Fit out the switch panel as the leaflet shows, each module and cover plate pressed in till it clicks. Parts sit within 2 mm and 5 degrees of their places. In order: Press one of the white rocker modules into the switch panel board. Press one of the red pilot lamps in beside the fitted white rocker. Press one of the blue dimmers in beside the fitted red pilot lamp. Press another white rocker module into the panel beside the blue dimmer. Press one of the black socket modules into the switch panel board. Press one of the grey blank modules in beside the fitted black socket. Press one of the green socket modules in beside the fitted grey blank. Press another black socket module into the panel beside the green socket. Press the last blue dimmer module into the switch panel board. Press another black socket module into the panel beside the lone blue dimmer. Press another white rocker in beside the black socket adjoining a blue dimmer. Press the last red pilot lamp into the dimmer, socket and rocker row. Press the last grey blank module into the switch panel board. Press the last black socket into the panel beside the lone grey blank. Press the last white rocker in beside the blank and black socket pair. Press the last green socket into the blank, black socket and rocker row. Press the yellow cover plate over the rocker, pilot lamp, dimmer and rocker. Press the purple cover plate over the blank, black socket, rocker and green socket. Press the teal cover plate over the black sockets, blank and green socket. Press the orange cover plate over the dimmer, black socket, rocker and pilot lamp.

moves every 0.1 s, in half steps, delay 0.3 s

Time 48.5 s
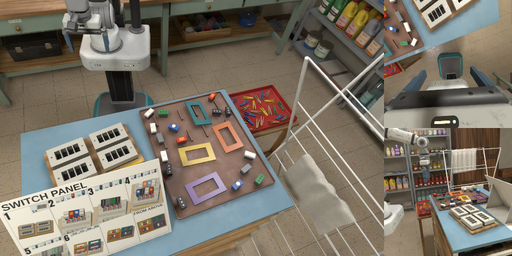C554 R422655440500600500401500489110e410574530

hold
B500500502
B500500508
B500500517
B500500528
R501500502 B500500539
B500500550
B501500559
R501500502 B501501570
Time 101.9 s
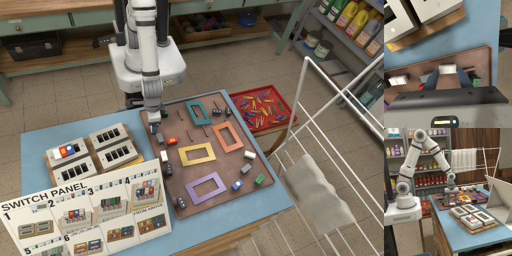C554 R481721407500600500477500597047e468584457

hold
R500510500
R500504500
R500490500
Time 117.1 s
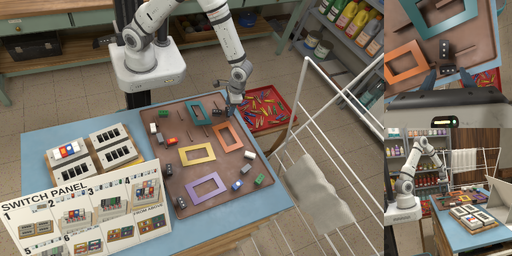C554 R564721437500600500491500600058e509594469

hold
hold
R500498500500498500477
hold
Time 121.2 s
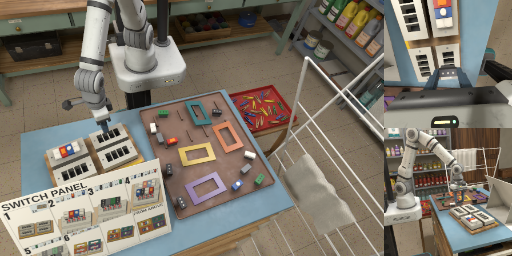C554 R434700389500600501449499586043e449583459

R500510500
R500508500
hold
R500502500
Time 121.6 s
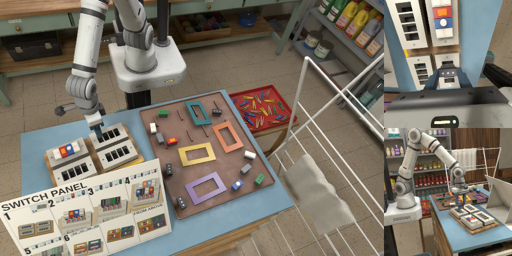C554 R429704387500600501448499585043e447585455

hold
hold
hold
R502512499
R502522499500498500500
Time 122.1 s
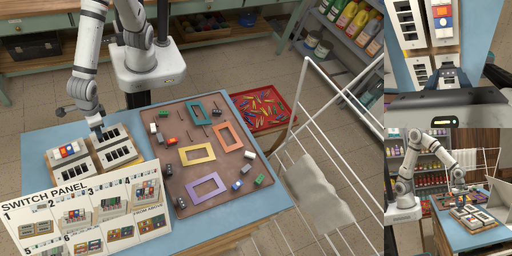C554 R430706387500600501448499585043e446585455

R502528499
R500528500
R501532502
R500536500
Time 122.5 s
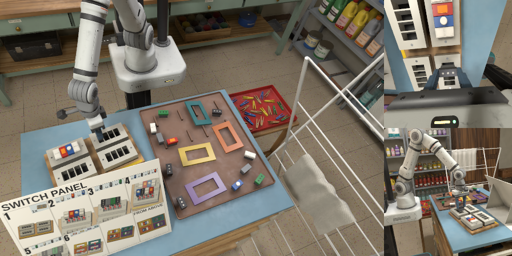C554 R430709387500600501447499585043e446586453

R501540502
R501542502
R501534502
hold
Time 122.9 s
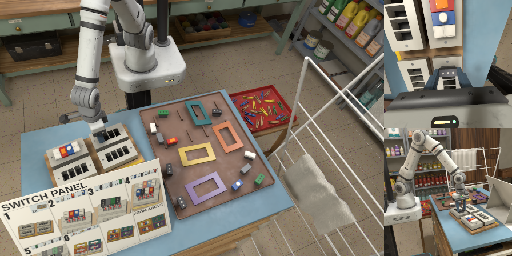C554 R430715387499600500447499585043e445588449

hold
R501510502
R501500502
R501498502
hold
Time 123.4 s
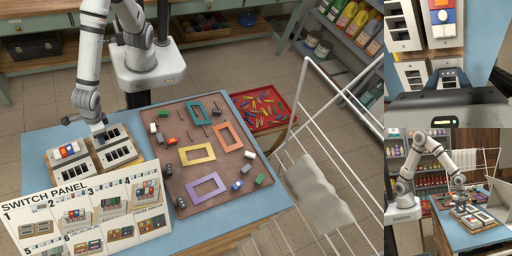C554 R430717387499600500447500585043e445590447

hold
R501498502500500500511
hold
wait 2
R503488500
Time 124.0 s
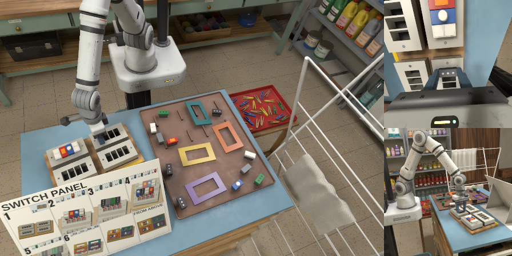C554 R430717387500600500447500585043e445590447

R507470502
R522456504500502500500
R545450506500504500500
R570456508500506500496
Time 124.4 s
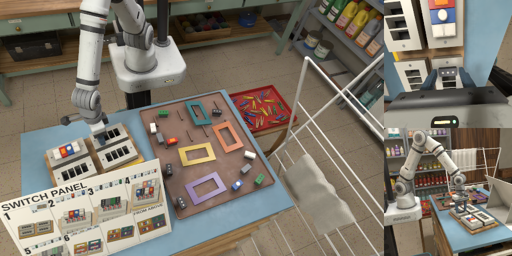C554 R430717387500600500447499585054e445589448

R589470511500508500500
R597484514502508499500
R601496516502508499500
R602502515499508498500
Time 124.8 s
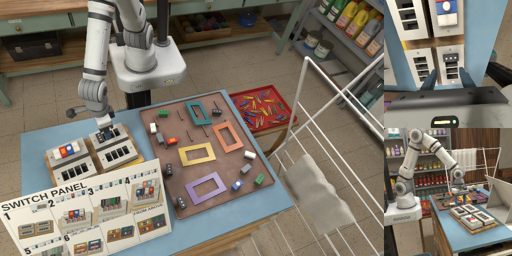C554 R439707388499600500449499586054e450585455

R604504513499508498500
R601508513500508497500
R601512513500506497500
R594520511500506500500
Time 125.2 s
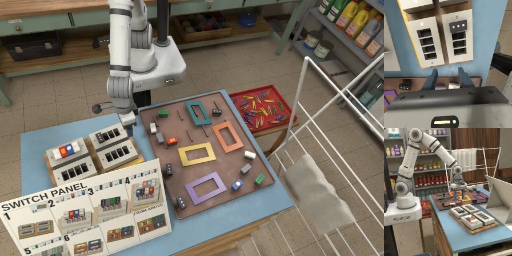C554 R460705391499600500455499589050e458583459

R584528512500506500500
R562536507500506497500
R535538504
R515532503
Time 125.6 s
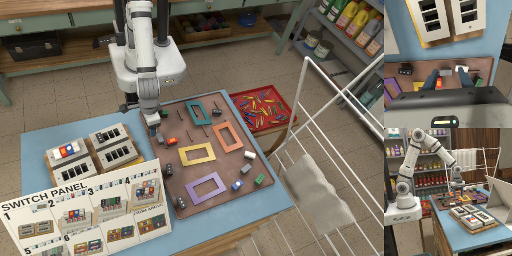C554 R479707393500600500459500591050e467583458

R506522500
R501514502
R500510500
R500506500
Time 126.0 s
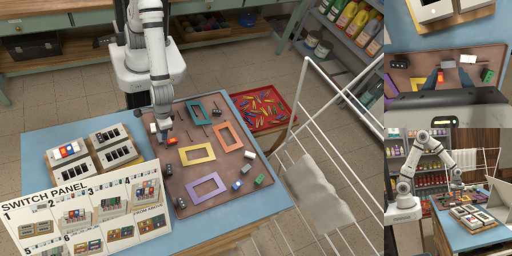C554 R490715395500600500462500592050e472586454

R500504500
hold
R500502500
hold
